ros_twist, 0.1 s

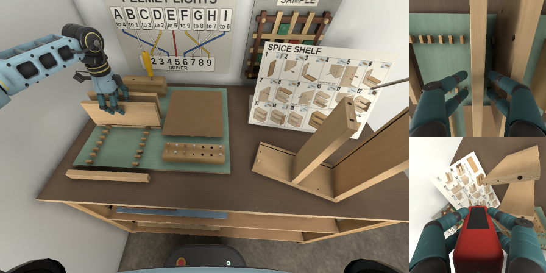R 364 -402 390, 64 0 -76, -59 64 -49, 29, tips 19 -22 130, 19 23 130, -19 26 130, -19 -25 130. L 578 305 117, 0 0 -100, 100 -5 0, 33, tips 19 25 131, 19 -25 131, -19 -25 131, -19 25 131. Base. Head 0 52. Camera 128 -1 518, 61 0 -79, 0 -100 0

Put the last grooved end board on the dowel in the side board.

right_twist: {linear: {x: 0.000, y: 0.000, z: 0.000}, angular: {x: 0.00, y: 0.00, z: 0.00}}
right_gripper: {position: 0.014}
right_thumb: {thumb_x: 0.000, thumb_y: 0.000, thumb_z: 0.000}
right_index: {index_x: 0.000, index_y: 0.000, index_z: 0.000}
right_middle: {middle_x: 0.000, middle_y: 0.000, middle_z: 0.000}
right_ring: {ring_x: 0.000, ring_y: 0.000, ring_z: 0.000}
left_twist: {linear: {x: 0.000, y: 0.000, z: 0.000}, angular: {x: 0.00, y: 0.00, z: 0.00}}
left_gripper: {position: 0.024}
left_thumb: {thumb_x: 0.000, thumb_y: 0.000, thumb_z: 0.000}
left_index: {index_x: 0.000, index_y: 0.000, index_z: 0.000}
left_middle: {middle_x: 0.000, middle_y: 0.000, middle_z: 0.000}
left_ring: {ring_x: 0.000, ring_y: 0.000, ring_z: 0.000}
cmd_vel: {linear: {x: 0.000, y: 0.000}, angular: {z: 0.00}}
head: {pan: 0.00, tilt: 0.00}
